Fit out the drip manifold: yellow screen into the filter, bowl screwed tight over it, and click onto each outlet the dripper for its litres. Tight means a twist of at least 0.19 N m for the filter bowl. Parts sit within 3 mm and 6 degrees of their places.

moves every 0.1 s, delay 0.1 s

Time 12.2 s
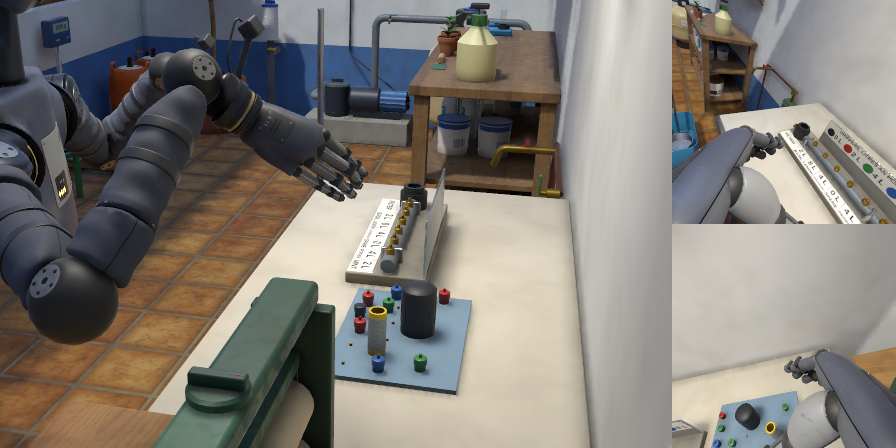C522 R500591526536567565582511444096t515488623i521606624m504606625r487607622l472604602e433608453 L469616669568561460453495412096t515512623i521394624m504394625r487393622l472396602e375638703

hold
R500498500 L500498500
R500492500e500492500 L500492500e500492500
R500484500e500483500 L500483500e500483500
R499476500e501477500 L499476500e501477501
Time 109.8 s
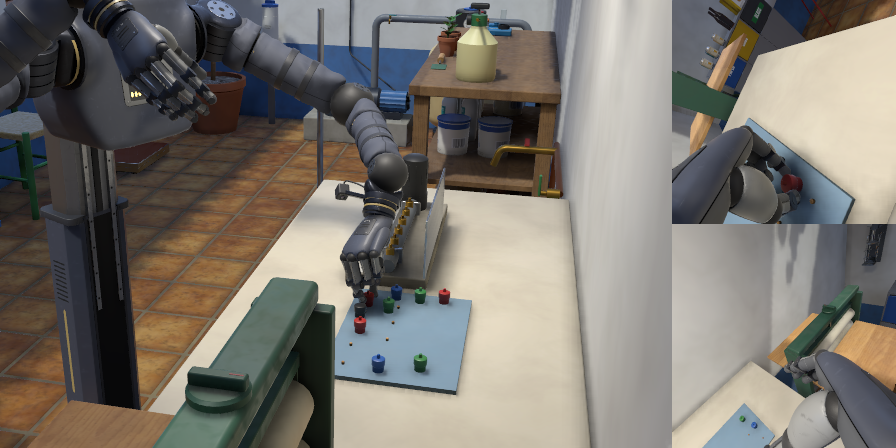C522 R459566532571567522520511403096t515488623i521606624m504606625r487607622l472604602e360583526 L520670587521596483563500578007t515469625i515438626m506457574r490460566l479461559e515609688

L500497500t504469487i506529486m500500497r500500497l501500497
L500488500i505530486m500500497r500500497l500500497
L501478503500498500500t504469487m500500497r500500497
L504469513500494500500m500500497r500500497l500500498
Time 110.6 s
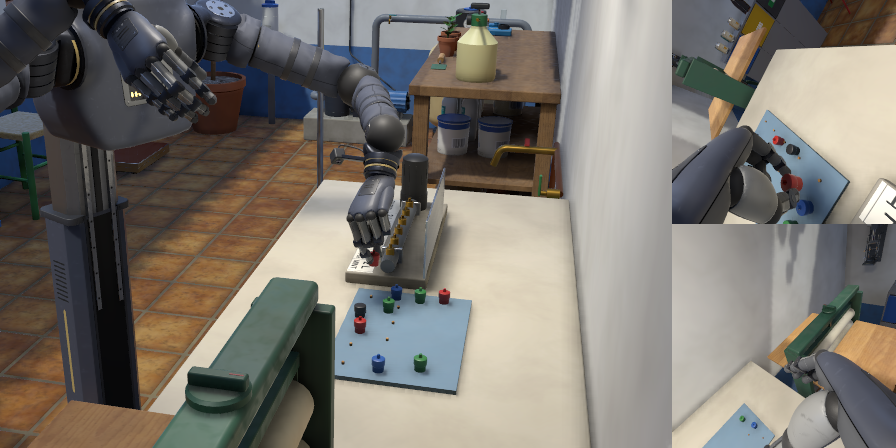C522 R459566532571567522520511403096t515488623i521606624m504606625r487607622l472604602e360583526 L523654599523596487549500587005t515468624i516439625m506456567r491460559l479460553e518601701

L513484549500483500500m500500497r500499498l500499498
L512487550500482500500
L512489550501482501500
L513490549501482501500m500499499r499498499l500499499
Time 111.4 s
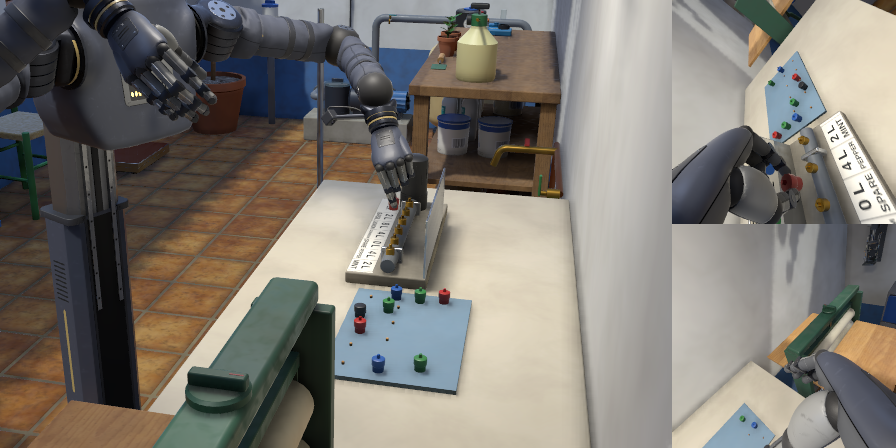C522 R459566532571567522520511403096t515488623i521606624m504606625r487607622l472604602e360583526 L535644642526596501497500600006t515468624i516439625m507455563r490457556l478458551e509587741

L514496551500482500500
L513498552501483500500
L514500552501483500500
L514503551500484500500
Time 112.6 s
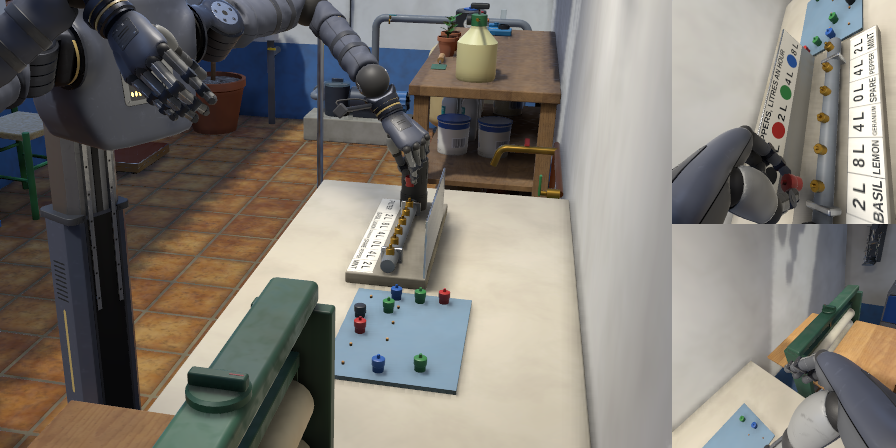C522 R459566532571567522520511403096t515488623i521606624m504606625r487607622l472604602e360583526 L546647684523596513452500588006t515468624i516439625m507455563r490457556l478458551e490567763

hold
hold
L501499499
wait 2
L499506501499500499500
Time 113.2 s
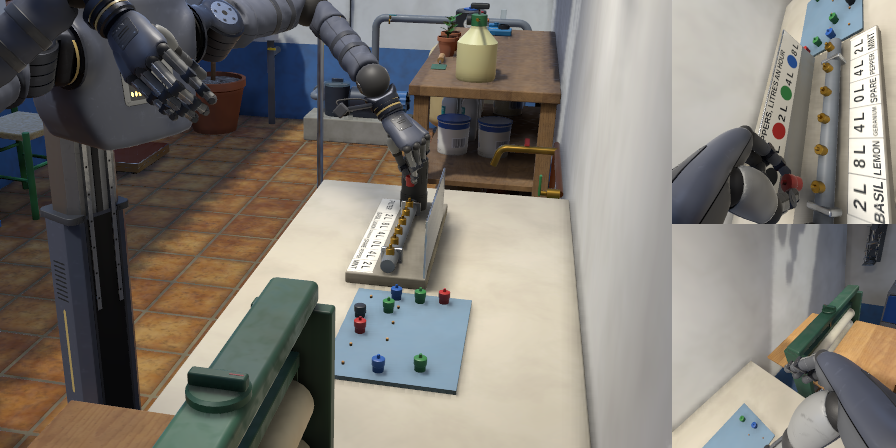C522 R459566532571567522520511403096t515488623i521606624m504606625r487607622l472604602e360583526 L547647683523596513452500588006t515468624i516439625m507455563r490457556l478458551e490567763

L499513502498500499500
L500515502
L500513501t505469486
L500510500
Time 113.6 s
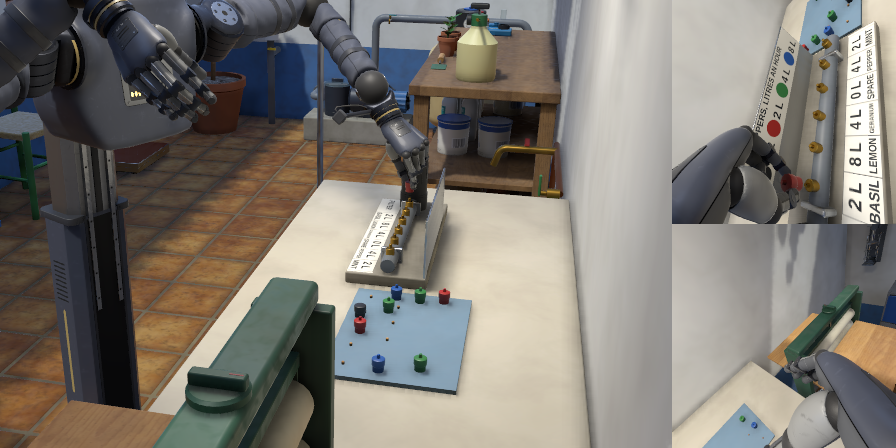C522 R459566532571567522520511403096t515488623i521606624m504606625r487607622l472604602e360583526 L547651684524596511452502588006t515468624i516439625m507455563r490457556l478458551e490568762

L500507500
L500505500
L499504500
L500503500
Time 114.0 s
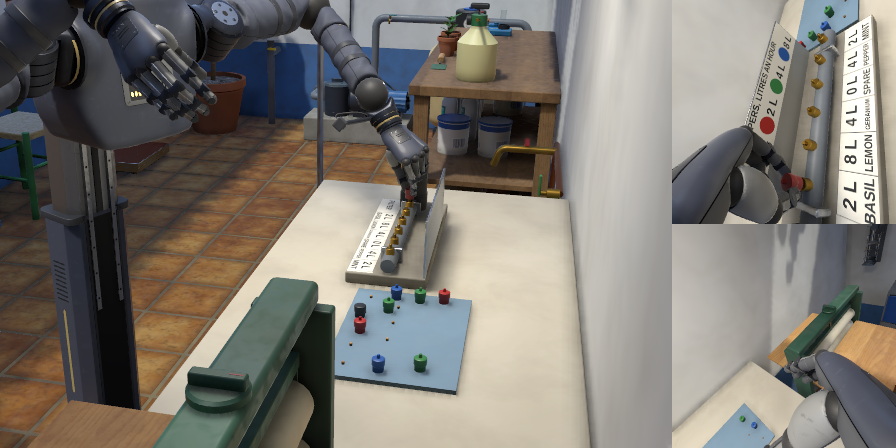C522 R459566532571567522520511403096t515488623i521606624m504606625r487607622l472604602e360583526 L547654684524596511452502588005t517467624i516438625m507455563r490457556l478458551e491569762

L500501500
hold
hold
hold
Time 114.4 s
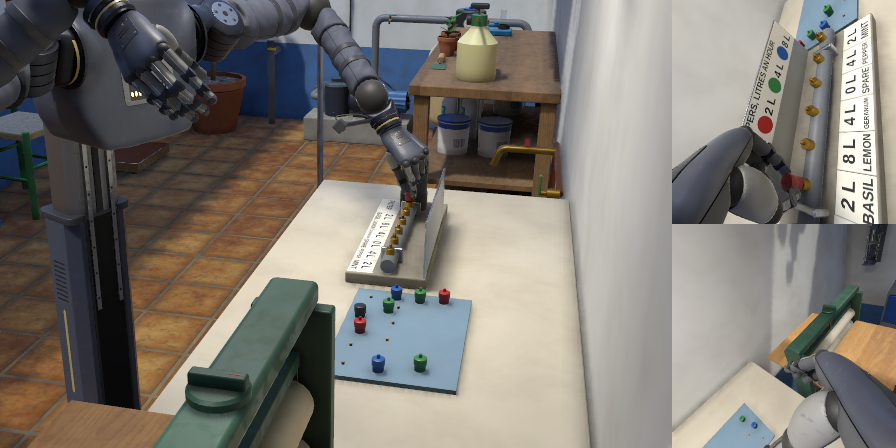C522 R459566532571567522520511403096t515488623i521606624m504606625r487607622l472604602e360583526 L547655684524596511452502588005t517467624i516438625m507455563r490457556l478458551e492570762

L500503500499500499500t504466483i507535481
L501507501t506458476i509542474
L501509501499500500500t506457475i510543473
L502510502499500500500i510543472
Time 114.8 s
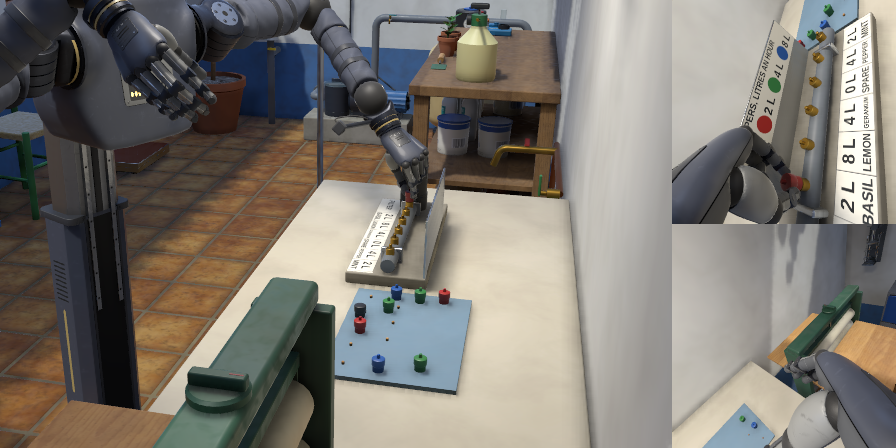C522 R459566532571567522520511403096t515488623i521606624m504606625r487607622l472604602e360583526 L547656684525596510452503588005t517467624i515438625m507455563r490457556l478458551e492570762

L502512502499500500500
L503513501499500500500
L504514500
R504501499 L504514500
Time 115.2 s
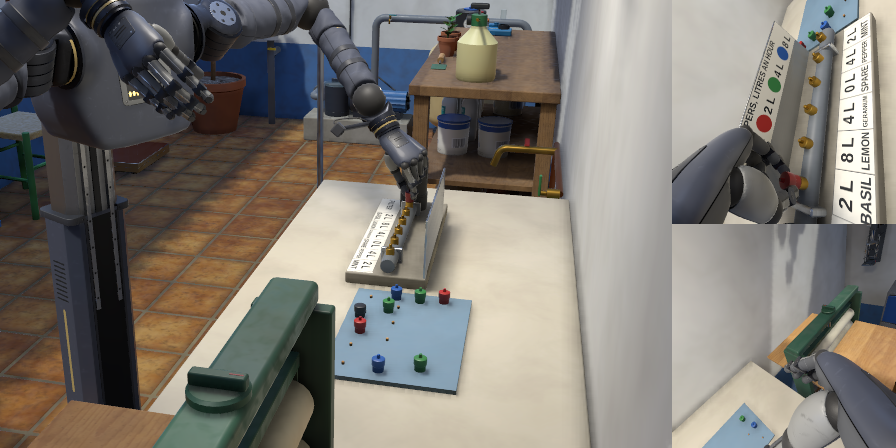C522 R458565532571567522520510403096t515488623i521606624m504606625r487607622l472604602e360583526 L546657684527596508453506588004t516465623i515437625m507455563r490457556l478458551e492570762

L504514500500500501500
hold
hold
L503507499502500502500
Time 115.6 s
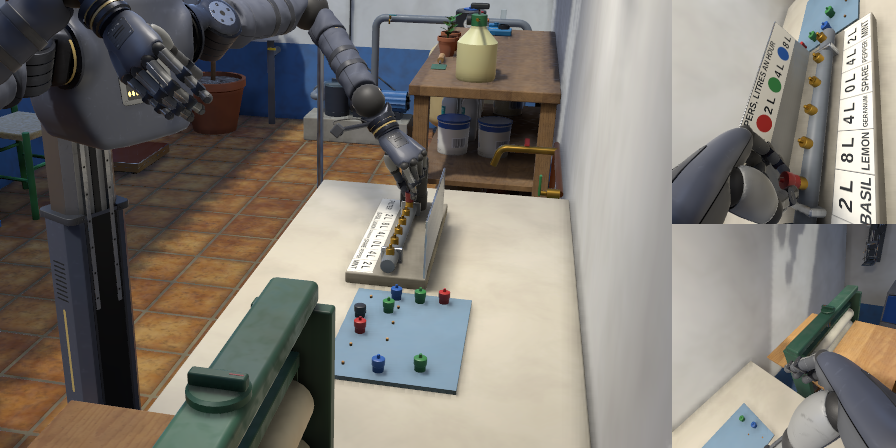C522 R457566532571567522520510403096t515488623i521606624m504606625r487607622l472604602e360583526 L546657684527596508453506588004t516465623i515437625m507455563r490457556l478458551e492570762

L502502499503500503500
L501499498
R503500500 L500497499501500501500
hold
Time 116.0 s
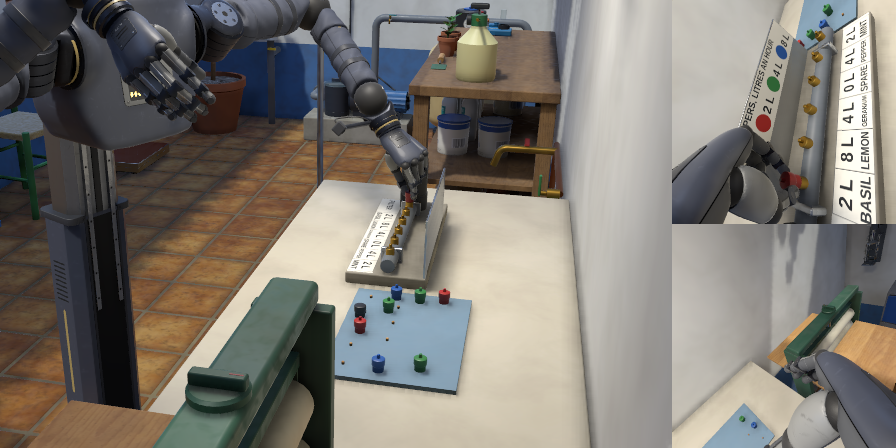C522 R459566532571567522520511403096t515488623i521606624m504606625r487607622l472604602e360583526 L547656684525596510453503588004t517465623i515437625m507455563r490457556l478458551e491570762

hold
Lt504459475
hold
Lt503467483i507536482
Lt501488496i502513496
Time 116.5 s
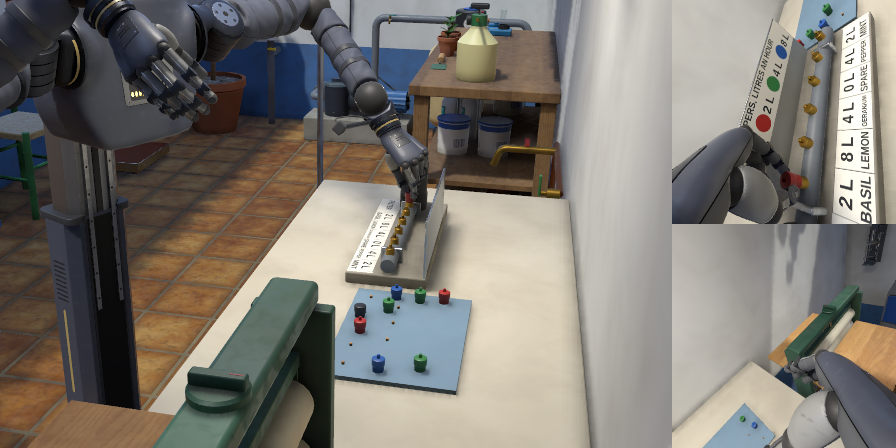C522 R459566532571567522520511403096t515488623i521606624m504606625r487607622l472604602e360583526 L547656684525596511453502588005t517466623i515437625m507455563r490457556l478458551e491569762

Lt500501500i500499500
Lt500502500i500498500
Lt500502500i500496500
Lt500502499i500496500
Lt499509500i500494500m500501505r500500503l500502504
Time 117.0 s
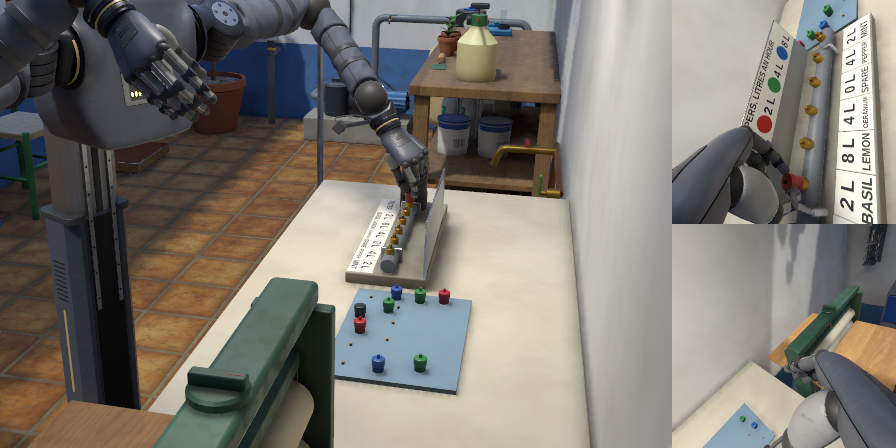C522 R459566532571567522520511403096t515488623i521606624m504606625r487607622l472604602e360583526 L546656684525596511453503588010t517469624i515433625m507455563r490457556l478458551e491569762

Li500497500m500502507r500501504l500501503
Lt499506501m500502508r500502507l501502505
Lt499502501m500500506r500501504l501501502
Lm500499504r500499503l500500502
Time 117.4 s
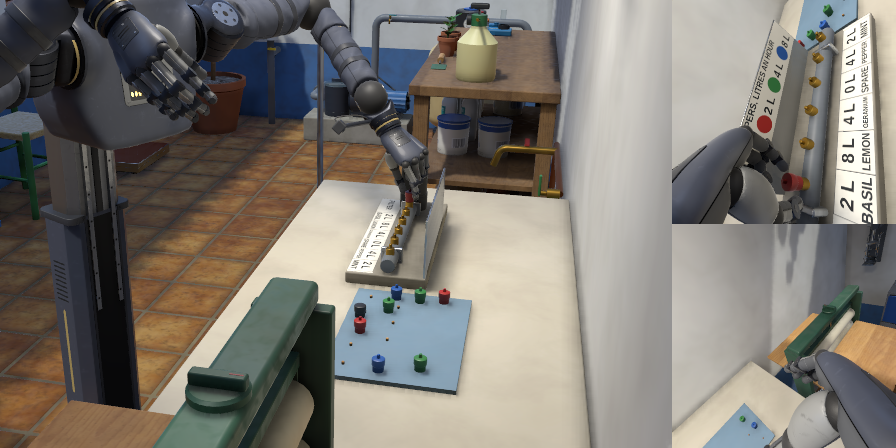C522 R459566532571567522520511403096t515488623i521606624m504606625r487607622l472604602e360583526 L547656684525596511453502588019t516477624i515429625m507458570r490459562l478460555e491569762

Lm500500502r500500502l501501503
L500499500m500500502r500500502
L500490500l501501503
L499480497501501500500r500500501
R499500500 L497476482501505500500r500501501
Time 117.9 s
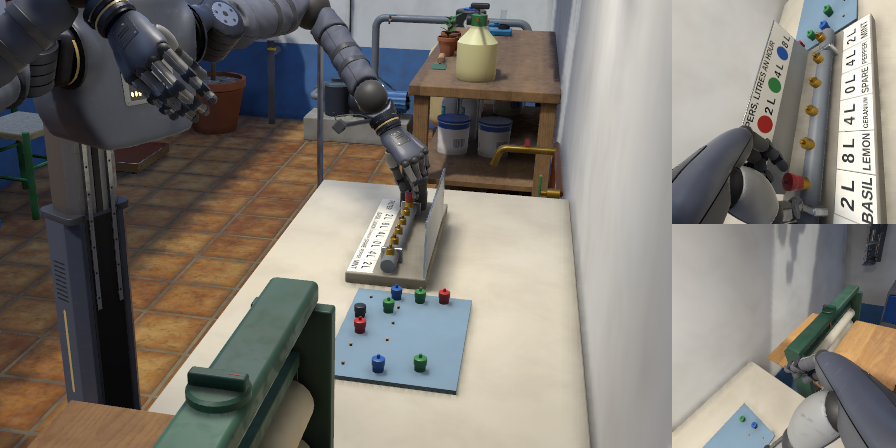C522 R459566532571567522520511403096t515488623i521606624m504606625r487607622l472604602e360583526 L547654684525596511452502588019t515477624i515429625m507457574r490459564l479461558e491569762

L495477465500509500500
L494484452500513501500r500501501
L494491448500515501500
L493495446500516500500e527526474
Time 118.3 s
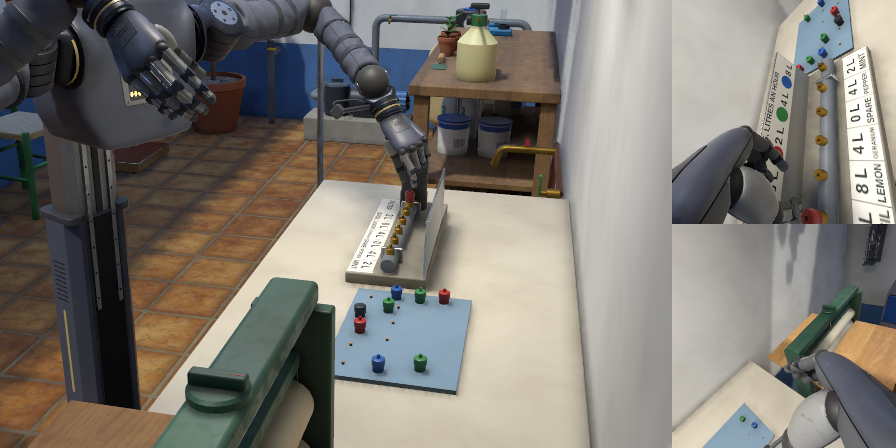C522 R458566532571567522520511403096t515488623i521606624m504606625r487607622l472604602e360583526 L544645672525596508463502593019t515477624i515429625m507457574r490460566l479461559e494572759

L492498446500516500500e527525470
L492499446500517500500e527523466
L492501447501517500500
L493502447500518499500
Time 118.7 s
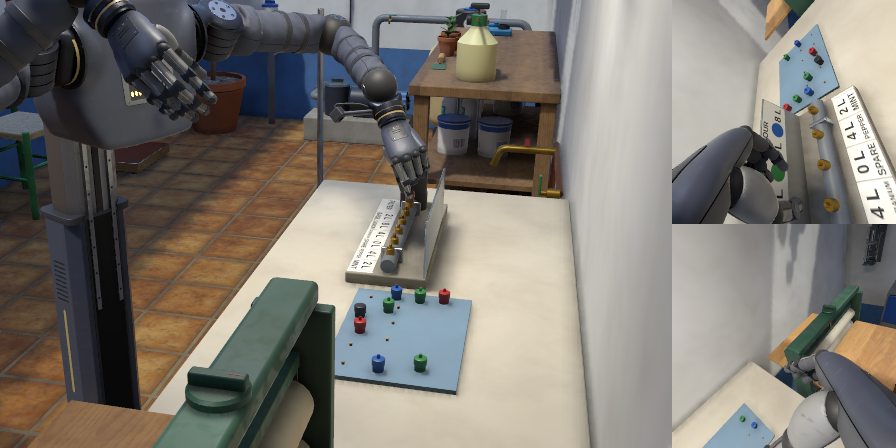C522 R459566532571567522520511403096t515488623i521606624m504606625r487607622l472604602e360583526 L541644648526596502487501599019t515477624i515429625m507457574r490460566l479461559e506583747

L493504446500518500500
L493507447500518500500
L493508447500517500500
L493510448500517500500
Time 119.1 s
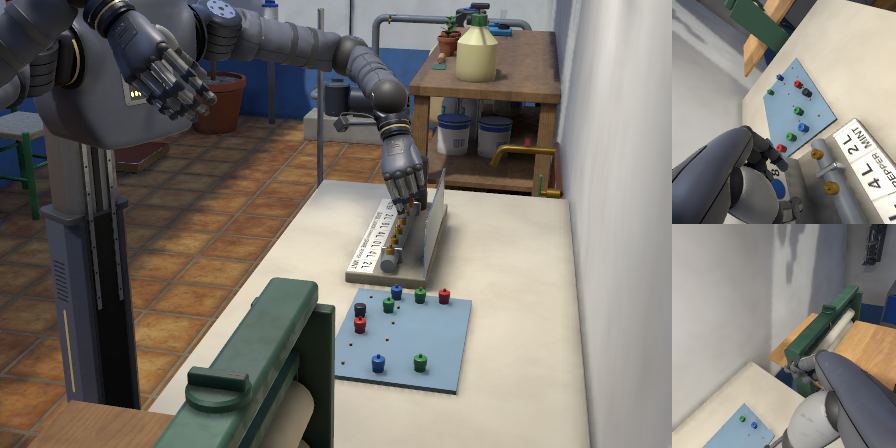C522 R459566532571567522520511403096t515488623i521606624m504606625r487607622l472604602e360583526 L538646625526596496513500599019t515477624i515429625m507457574r490460566l479461559e515592728

L493512448500516499500e511512450
L493517450500515499500
L494522455500513500500
L495525468499511500500
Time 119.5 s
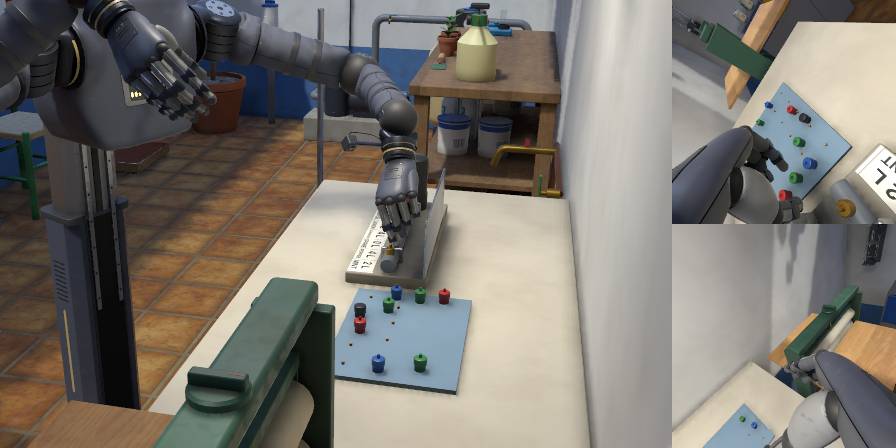C522 R459566532571567522520511403096t515488623i521606624m504606625r487607622l472604602e360583526 L534651603525596491536499593019t515477624i515429625m507457574r490460566l479461559e519598706

L497524482499508500500
L499514493
hold
L500500501
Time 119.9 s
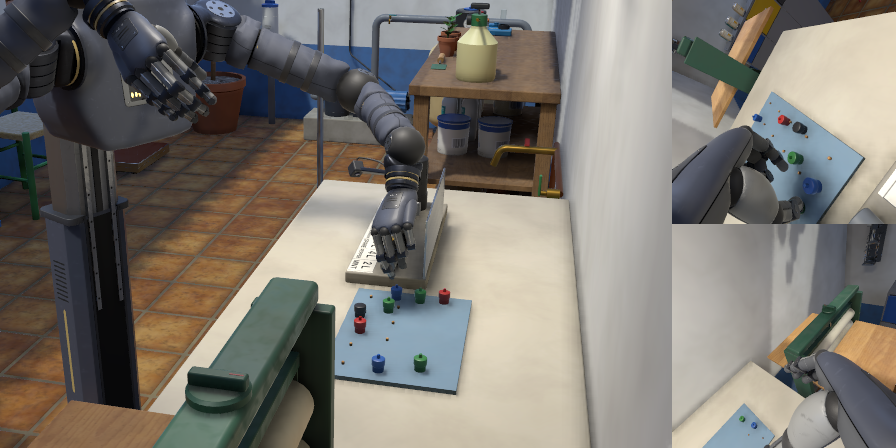C522 R459566532571567522520511403096t515488623i521606624m504606625r487607622l472604602e360583526 L533660593523596487547500588019t515477624i515429625m507457574r490460566l479461559e518603695

hold
hold
hold
L500507500
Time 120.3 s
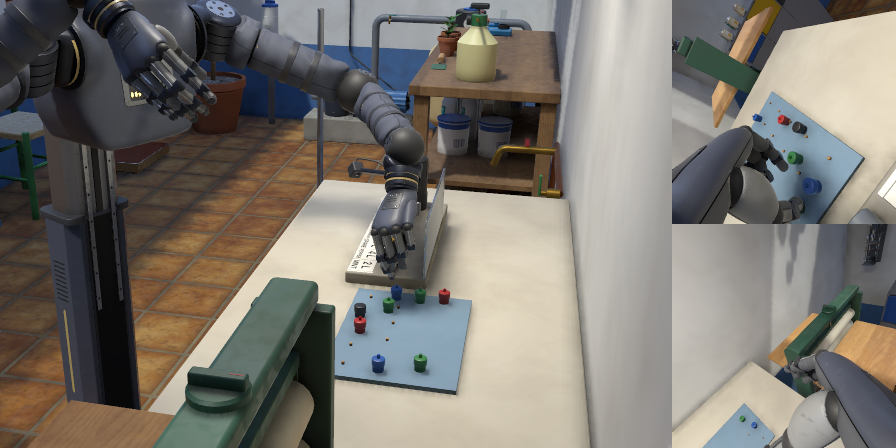C522 R459566532571567522520511403096t515488623i521606624m504606625r487607622l472604602e360583526 L533660593523596487547500588019t515477624i515429625m507457574r490460566l479461559e518603696

L500514501
L500518501
L500517500
L499515500
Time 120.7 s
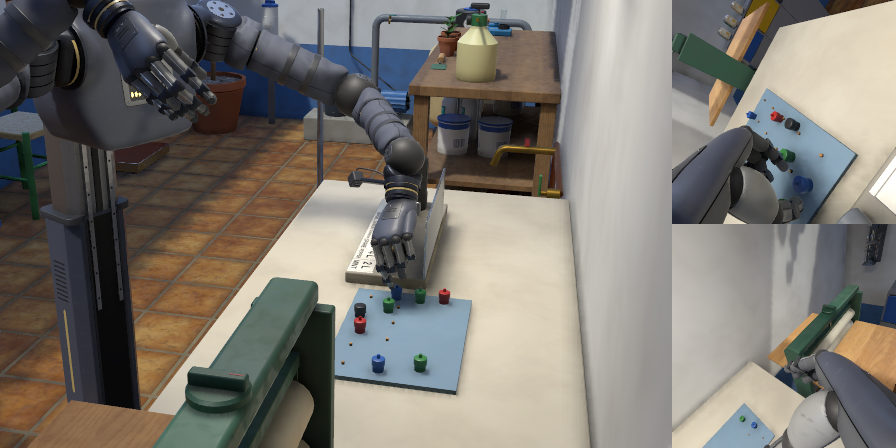C522 R459566532571567522520511403096t515488623i521606624m504606625r487607622l472604602e360583526 L533666593523596487547500588019t515477624i515429625m507457574r490460566l479461559e517606695

L500512500
L500507500
hold
hold
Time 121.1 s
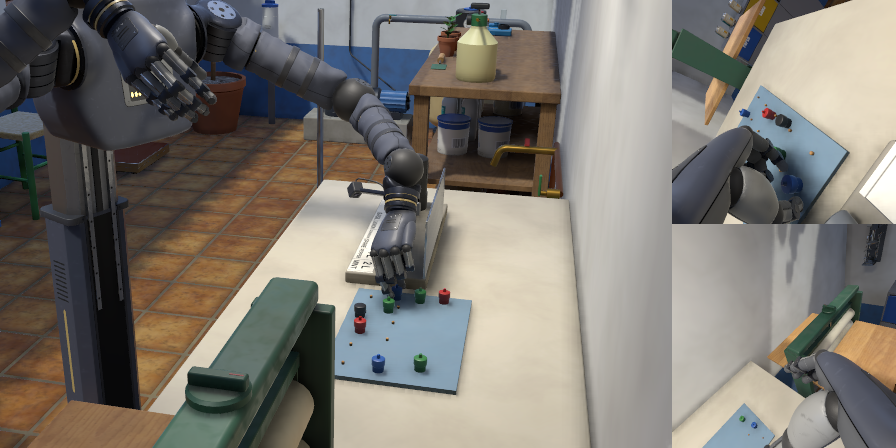C522 R459566532571567522520511403096t515488623i521606624m504606625r487607622l472604602e360583526 L533670593523596487547500588019t515477624i515429625m507457574r490460566l479461559e516608694

hold
Lt500495500i500503501
hold
Lt500495500i500504500
Lt500495500i500507500
Lt500496500
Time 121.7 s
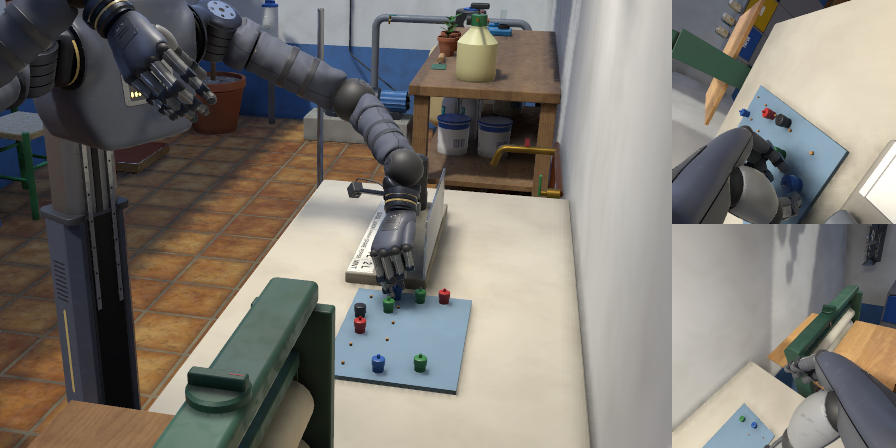C522 R459566532571567522520511403096t515488623i521606624m504606625r487607622l472604602e360583526 L533670593523596487547500588013t515473624i515432626m507457574r490460566l479461559e516608694

Lt499496500i500506500
Lt499500500
Lt501488497i502513496m500499499r500500499l500500499
Lt503476491i504524490m500500497r500500497l500500498
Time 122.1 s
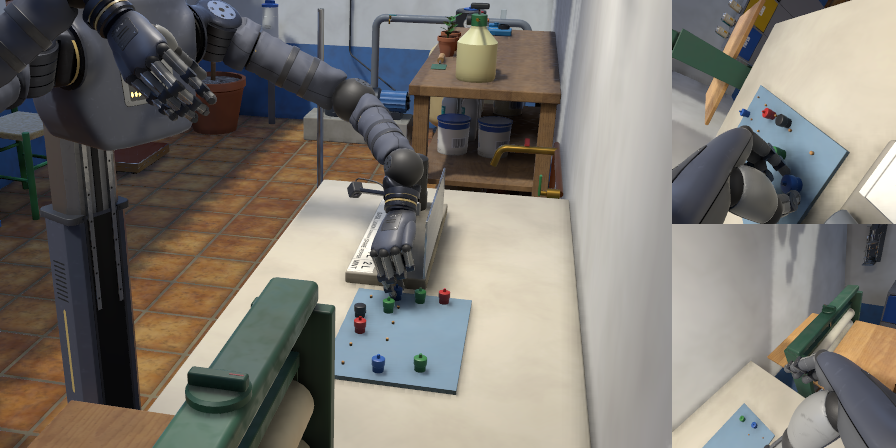C522 R459566532571567522520511403096t515488623i521606624m504606625r487607622l472604602e360583526 L533670593523596487547500588008t515470625i515437626m507457574r490460566l479461559e516608694

Lt504467486i506531485l501500497
L500494500t504468486m500500497r500500497
L500485500t504468486i506531485m500500497r500500497l501499497
L500472504500498499500m500500497e507484509
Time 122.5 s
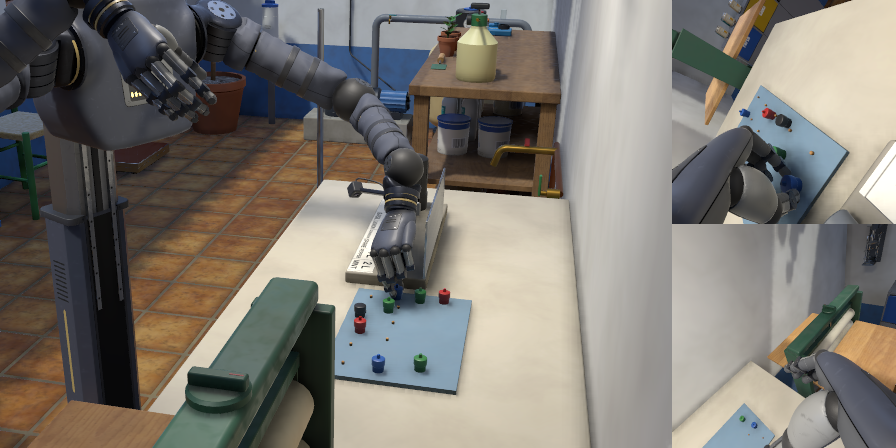C522 R459566532571567522520511403096t515488623i521606624m504606625r487607622l472604602e360583526 L533670593523596487547500588005t515468624i516439625m507457571r490460563l479461557e516608694

L501462511500493500500m500500497r500500497l500500498
L503459523500489500500m500500497r500499497l500500498
L504464536500486500500
L505472546500485500500m500500497r500499498l500499498
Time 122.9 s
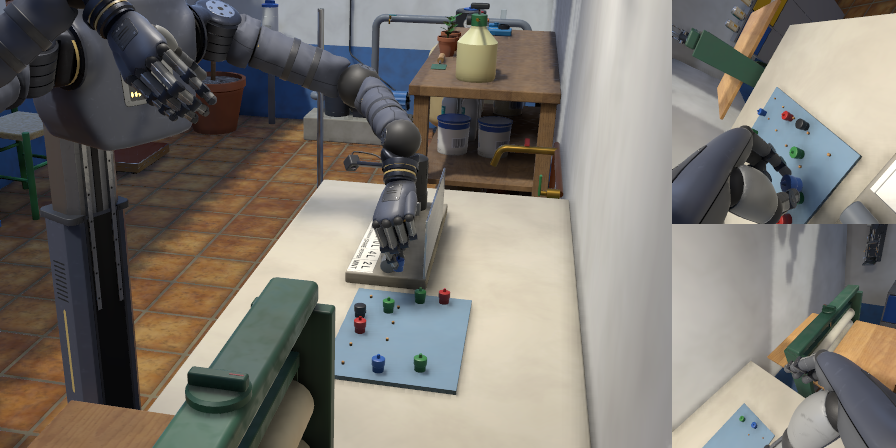C522 R459566532571567522520511403096t515488623i521606624m504606625r487607622l472604602e360583526 L534655598525596489539500592005t515468624i516439626m507456568r490460560l479461554e519600702

L506480551500484501500
L506486552501483501500m500500497r500499498
L506490552501482500500
L506493553500482500500m500499498r500499499l500499499
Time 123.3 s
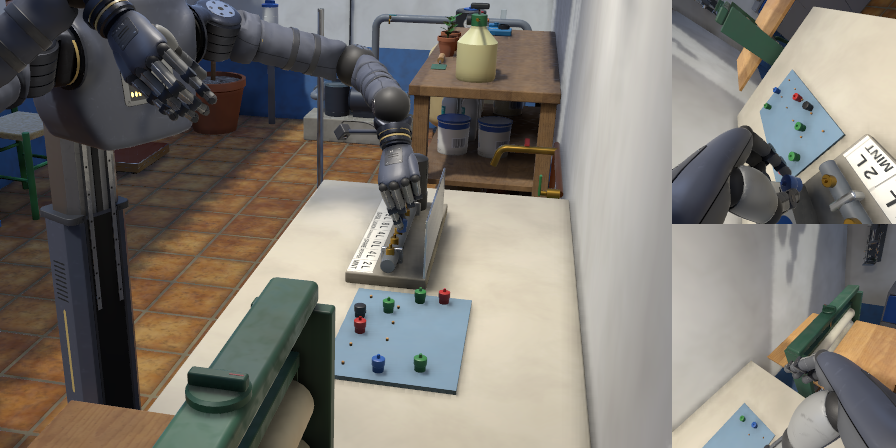C522 R459566532571567522520511403096t515488623i521606624m504606625r487607622l472604602e360583526 L537645622527596497513500599005t515468624i516439626m507456564r490459557l479460552e515592728

L507495554500482500500
L507498555500483500500
L507500554500483500500t505469486r499499499
L507502553501484501500
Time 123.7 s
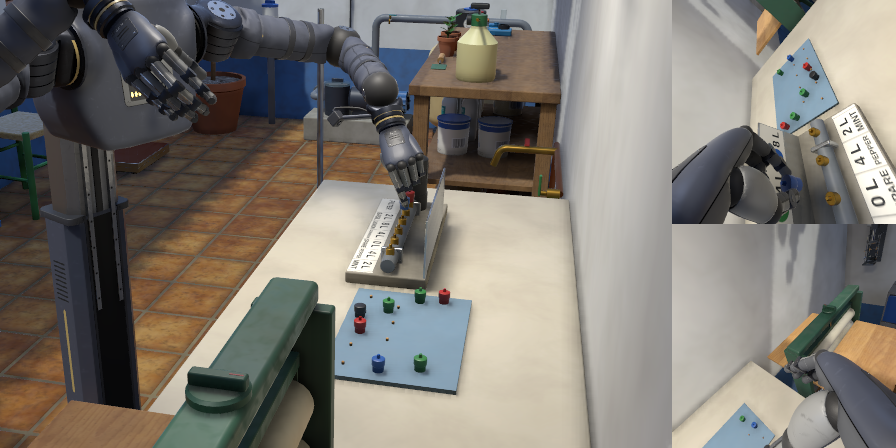C522 R459566532571567522520511403096t515488623i521606624m504606625r487607622l472604602e360583526 L540644642527596502490500599006t515468624i516439626m507455563r490458557l478459551e508586742

L506503553501485501500
L506505547500488500500
L504508537500491500500
L503507523501494500500
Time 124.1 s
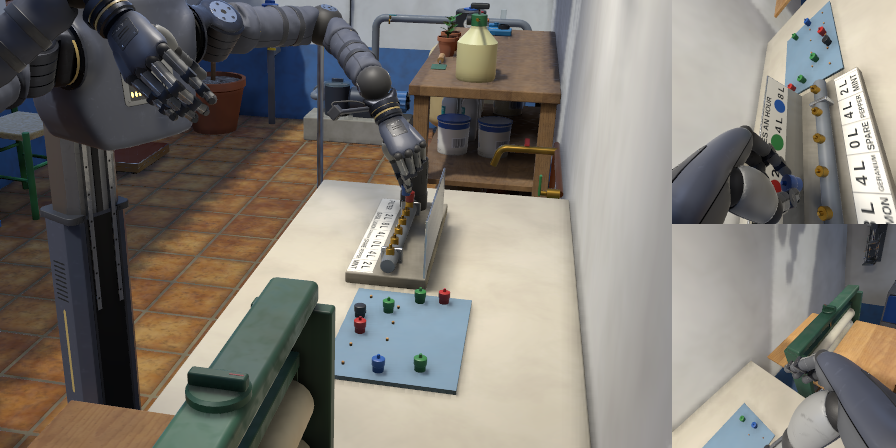C522 R459566532571567522520511403096t515488623i521606624m504606625r487607622l472604602e360583526 L543645664526596508469500595005t516468624i516439626m507455563r490457556l478459551e498576756

L502504510
hold
hold
hold
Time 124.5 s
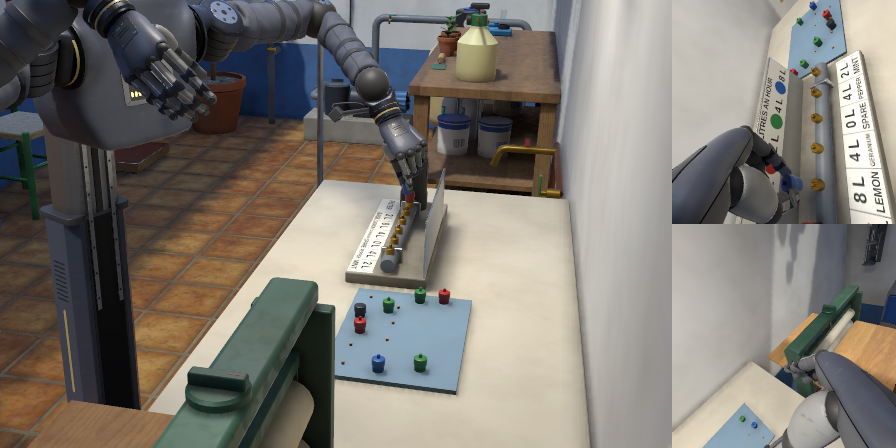C522 R459566532571567522520511403096t515488623i521606624m504606625r487607622l472604602e360583526 L544647671525596510464499593005t516468624i516439626m507455563r490457556l478459551e495574759

L499506500498500500500
L499512500497500499500
L500514500
L501513500
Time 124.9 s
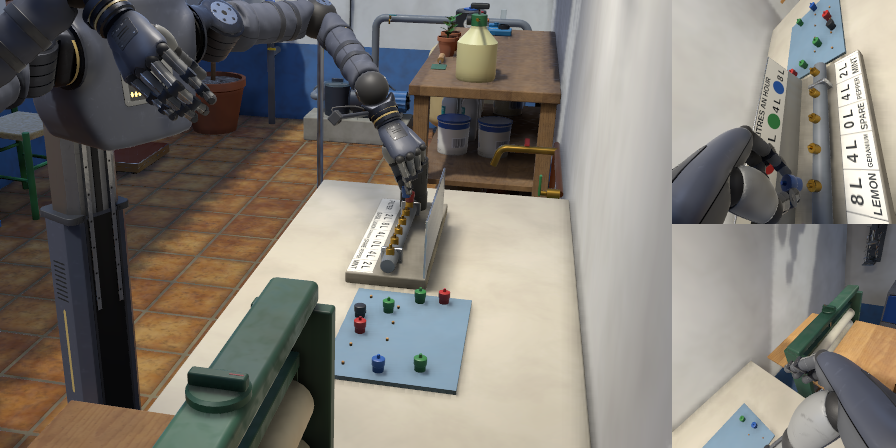C522 R459566532571567522520511403096t515488623i521606624m504606625r487607622l472604602e360583526 L543649671526596508464502593005t516468624i516439626m507455563r490457556l478459551e495574758

L500510500
L500507500
L500505500
L500505500
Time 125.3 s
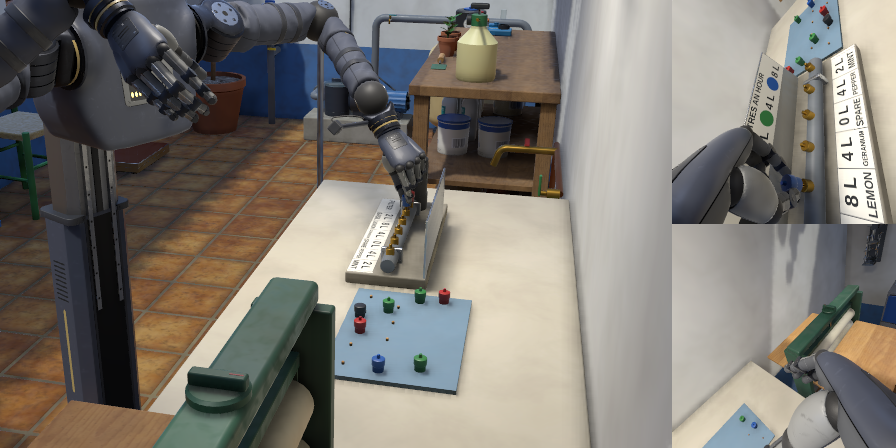C522 R459566532571567522520511403096t515488623i521606624m504606625r487607622l472604602e360583526 L544654670526596508464502593005t516468624i516439626m507455563r490457556l478459551e496575758

hold
hold
hold
L500503501499500500500t506458477i509541475
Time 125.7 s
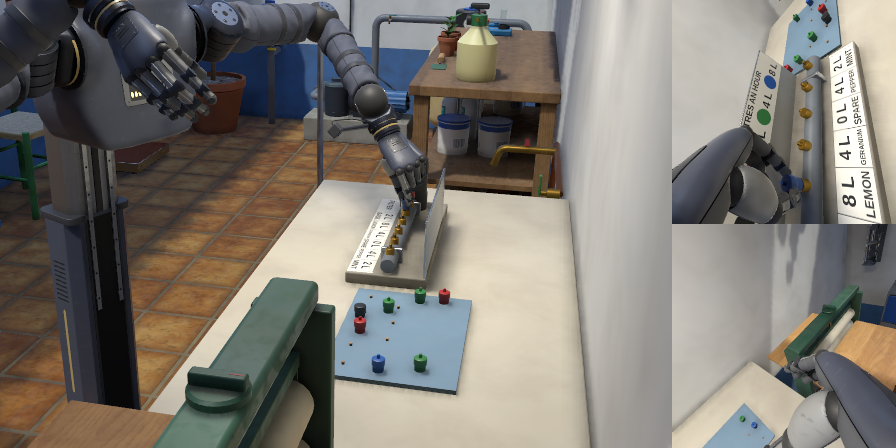C522 R459566532571567522520511403096t515488623i521606624m504606625r487607622l472604602e360583526 L544655671526596508464502593006t516468624i516439626m507455563r490457556l478459551e497576757

L501506501t507455474i510543472
L502508501499500499500t507455473i510544471
L503511502499500499500
L503512502498500500500
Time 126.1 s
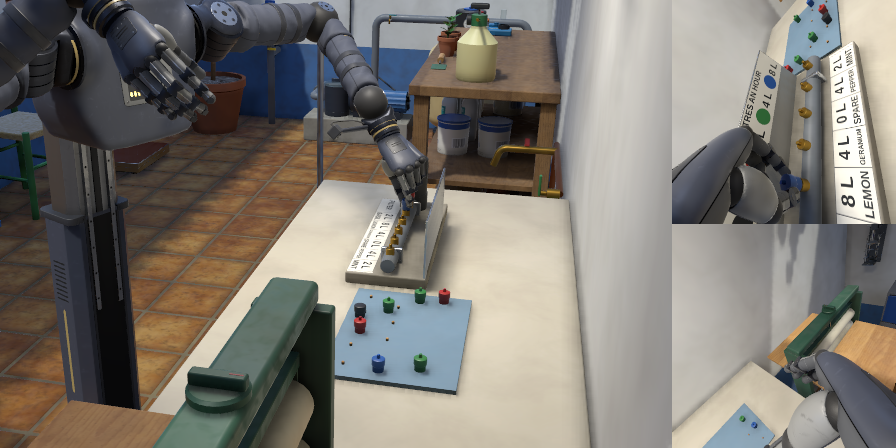C522 R458566532571567522520510403096t515488623i521606624m504606625r487607622l472604602e360583526 L543656671527596506464504593004t516466623i515438625m507455563r490457556l478459551e496576757

L504514501t505457475
L505514500
L505514500
L506515500
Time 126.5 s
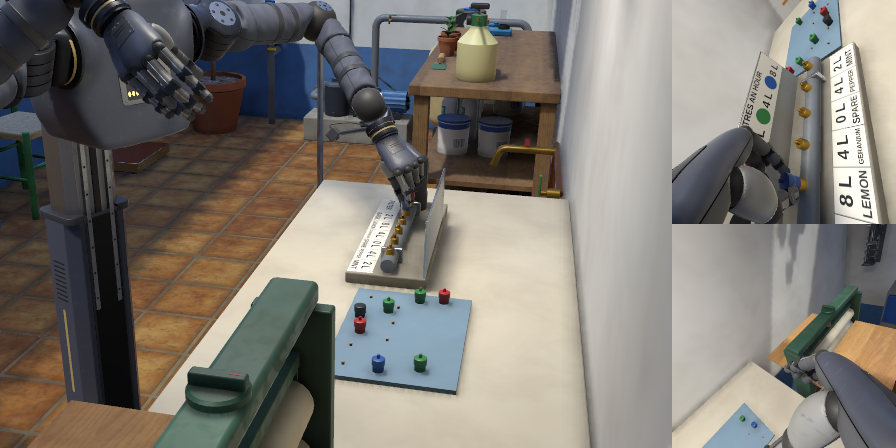C522 R457565532571567522520510403096t515488623i521606624m504606625r487607622l472604602e360583526 L543657671528596504464506593004t516465623i515437625m507455563r490457556l478459551e496576758

L506514500500500501500
hold
hold
L504508499502500502500
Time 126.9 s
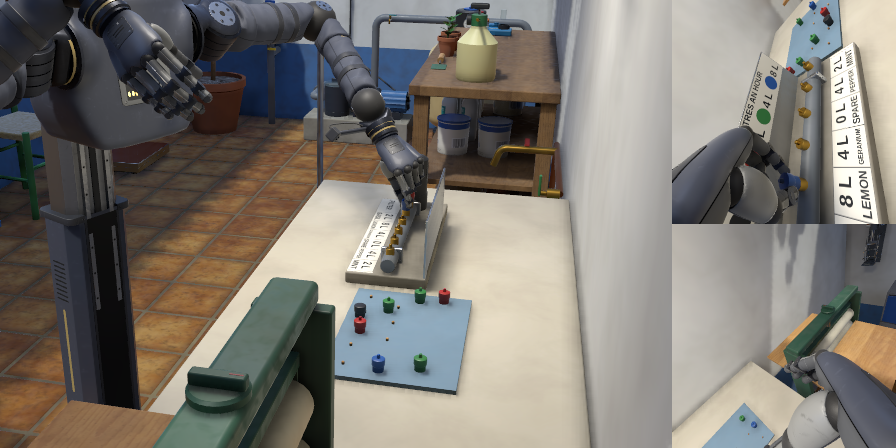C522 R457565532571567522520510403096t515488623i521606624m504606625r487607622l472604602e360583526 L543657671528596504464507593004t515465623i515437625m507455563r490457556l478459551e496576758

L503502499504500502500
L502499498
L501497499502500501500
L501497499
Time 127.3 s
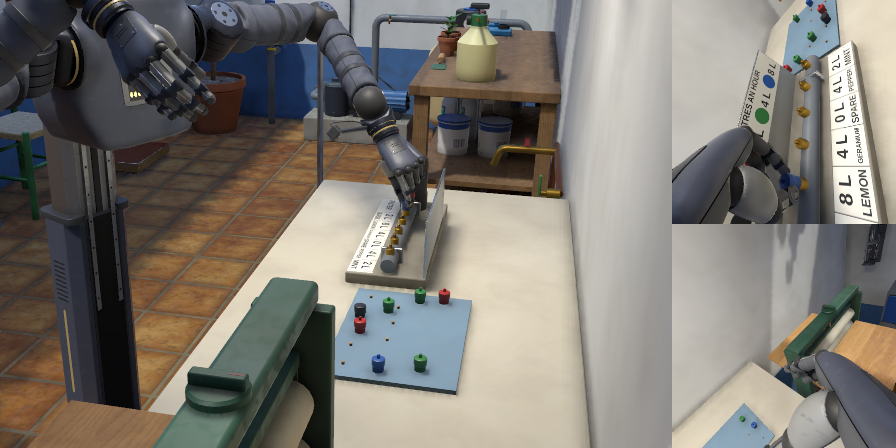C522 R459566532571567522520511403096t515488623i521606624m504606625r487607622l472604602e360583526 L543656671526596507464503593004t516465623i515437625m507455563r490457556l478459551e496576758

hold
hold
Lt502477490i505526489
Lt500501500i500501500
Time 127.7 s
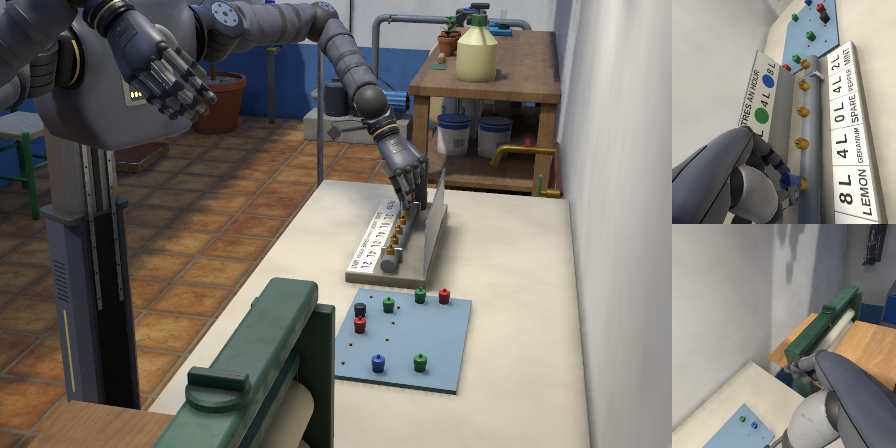C522 R459566532571567522520511403096t515488623i521606624m504606625r487607622l472604602e360583526 L543656671526596508464502593004t516465623i515437625m507455563r490457556l478459551e497576757

Lt500501500i500498500
Lt500501500i500497500
Lt499501499i500496500
Lt499508500i500492500m500501503r500501502l500501502
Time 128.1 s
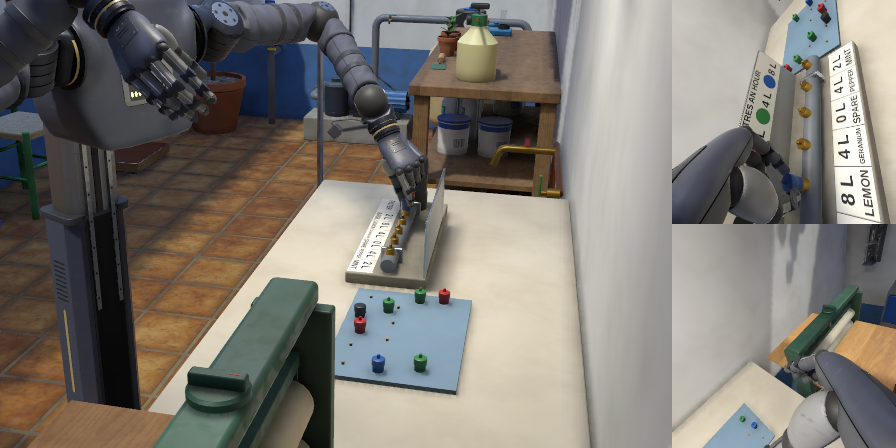C522 R459566532571567522520511403096t515488623i521606624m504606625r487607622l472604602e360583526 L543655671526596508464502593009t516469624i515435625m507455563r490457556l478459551e497576757

Lt499510500i500494500m500501506r501503503l500501504
Lt499507501i500498500r500502506l500501503
Lm499500506r500501504l501501505
Li500501500m499500506r500500503
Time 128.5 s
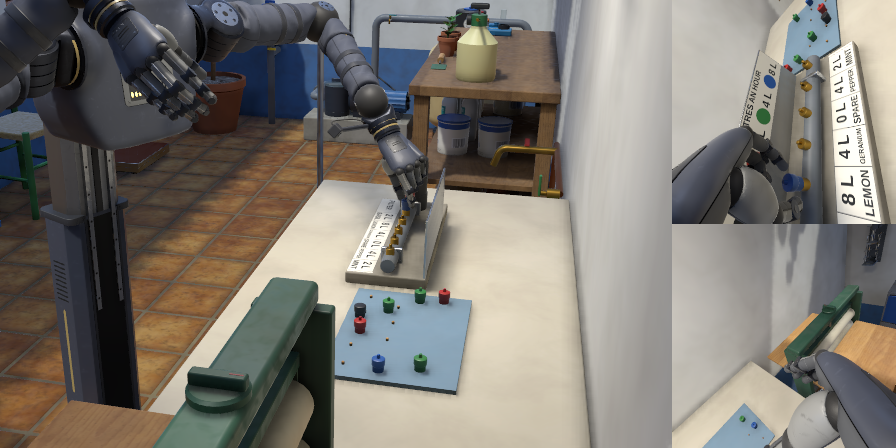C522 R459566532571567522520511403096t515488623i521606624m504606625r487607622l472604602e360583526 L544655671526596508464502593020t515478624i515429625m507456568r490460561l478460555e496576757

Lt500499500m500500502r500500502l501501504
Lm500500502r500500502l500500502
L500495500m500500502r500500502
L500485500r500500502l500500501
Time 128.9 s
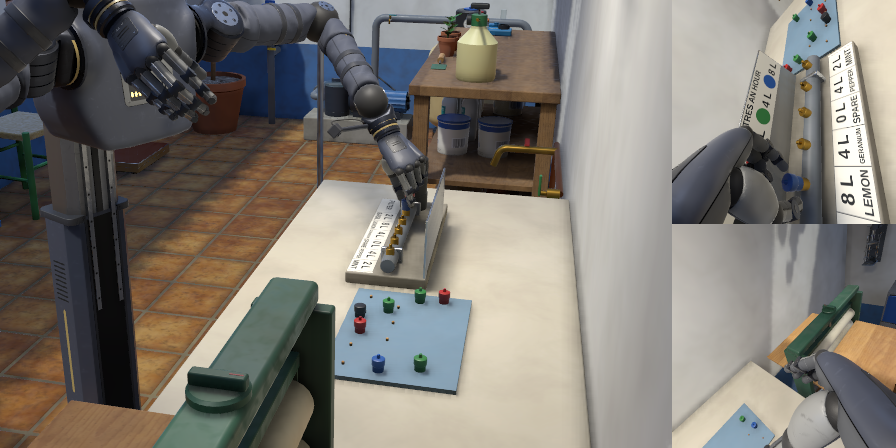C522 R459566532571567522520511403096t515488623i521606624m504606625r487607622l472604602e360583526 L543655671526596508464502593019t515477624i515429625m506457572r490460564l478461559e496576757

L500476491r500500502
L500471476500501500500
L500469463
L501471456500502500500e523516475
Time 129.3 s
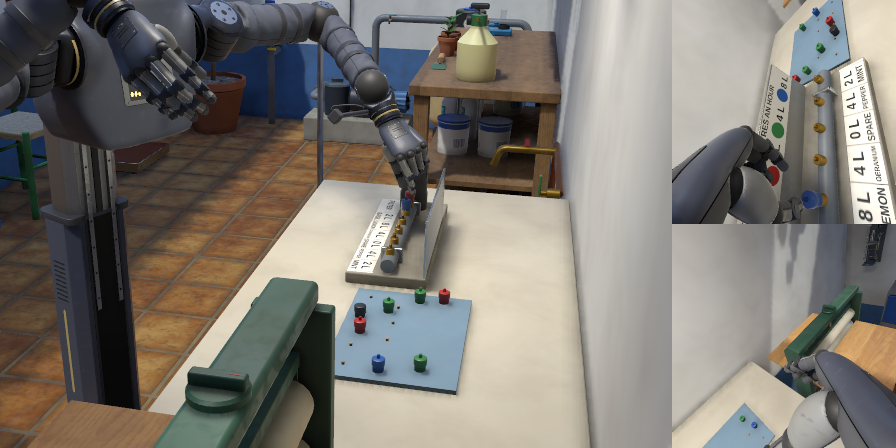C522 R459566532571567522520510403096t515488623i521606624m504606625r487607622l472604602e360583526 L543645664526596508465502593019t515477624i515429625m506457574r490460566l478461560e497576757

L501474452501502500500e527516469
L501476451501502500500
L500479451
L500481450500502500500
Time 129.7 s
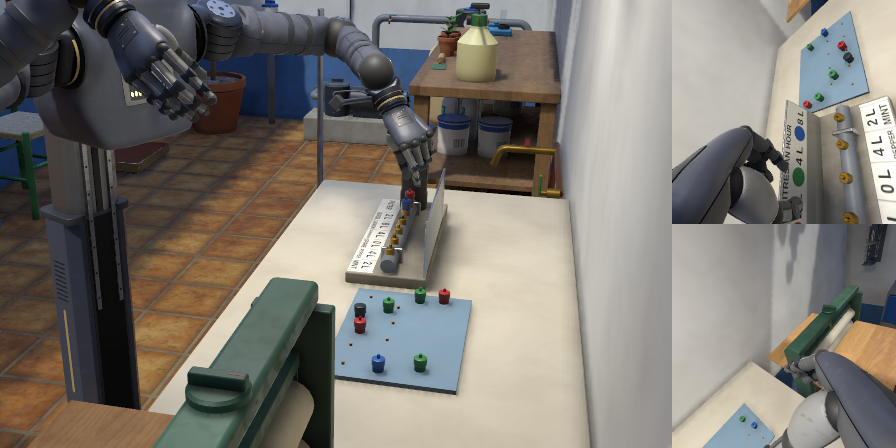C522 R459566532571567522520511403096t515488623i521606624m504606625r487607622l472604602e360583526 L543634644526596508467501594019t515477624i515429625m506457574r490460566l478461560e508583744

L501484449
L501487448500502500500
L501493447500502499500
L501499446500502499500
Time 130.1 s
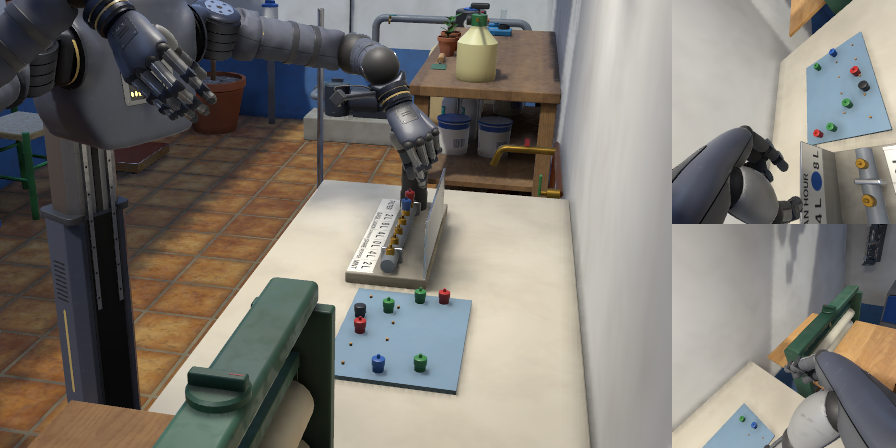C522 R459566532571567522520511403096t515488623i521606624m504606625r487607622l472604602e360583526 L543628622526596507470501595019t515477624i515429625m506457574r490460566l478461560e517588724

L500508448500502500500
L500517451500502500500e505509453
L501528457500502499500e501511460
L501538465500502499500
